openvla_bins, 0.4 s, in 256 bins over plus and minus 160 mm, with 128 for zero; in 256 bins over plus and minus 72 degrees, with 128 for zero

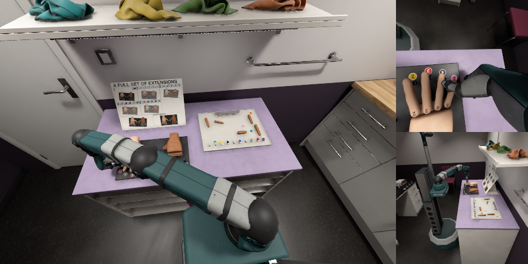R -429 160 806, 42 15 90, -52 85 10, 0, tips 59 41 116, 21 47 121, 6 40 64. Base. Head -9 52. Camera 781, 0 -62 -78

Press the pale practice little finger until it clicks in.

127 114 112 128 128 128 0 125 127 129 128 128 128 128 128 128 128 128 128 128 128
